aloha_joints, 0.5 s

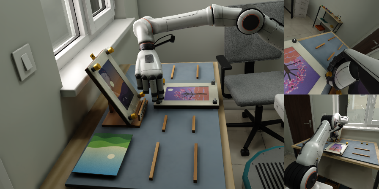R joints 5 48 49 0 110 -139, 728 65 68, 1 -2 -100, -11 99 -2, 18, tips 21 45 177, 34 88 178, 9 81 178, -14 57 93, -31 56 84. Torso joints 327. Base. Camera 647 1109 632, 12 -88 -47, -99 -8 -10
[0.088, 0.844, 0.847, -0.007, 1.928, -2.430, 0.13, 0.021, 0.045, 0.177, 0.034, 0.088, 0.178, 0.009, 0.081, 0.178, -0.014, 0.057, 0.093, -0.031, 0.056, 0.084, 0.327, 0.000, 0.000, 0.000]

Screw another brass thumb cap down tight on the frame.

[0.101, 0.646, 1.179, 0.226, 1.486, -2.012, 0.00, 0.023, 0.060, 0.173, 0.033, 0.083, 0.176, 0.009, 0.076, 0.175, -0.014, 0.057, 0.085, -0.029, 0.057, 0.078, 0.327, 0.000, 0.000, 0.000]
